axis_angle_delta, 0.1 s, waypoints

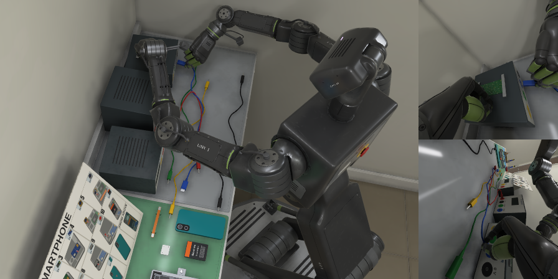R 631 -86 39, 51 37 -78, -56 83 3, 0, tips 18 42 124, 16 57 126, 6 45 64, -10 43 57, -22 42 52. L 680 42 94, 6 -5 -100, -89 45 -8, 0, tips 13 -45 121, 17 -53 124, 7 -45 63, -10 -43 56, -22 -42 51. Base. Camera -184 754 1345, 34 -43 -84, -70 -71 8

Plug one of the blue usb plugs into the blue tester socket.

right position: 1.3 0.4 0.2; rotation: 0.59 -0.73 -0.34 4.0; thumb: -0.2 0.8 -0.3; index: 0.1 -1.1 -0.4; middle: 0.0 0.1 -0.1; ring: 0.0 0.0 0.0; little: 0.1 0.0 0.1
left position: -0.6 0.6 -2.6; rotation: 0.55 0.83 0.13 2.3; gripper: 0.1; thumb: 0.4 -1.2 -0.5; index: 0.2 1.6 -0.7; middle: 0.0 0.0 0.1; ring: 0.0 0.0 0.0; little: 0.1 0.0 0.1
base: 0.0 0.0 0.0
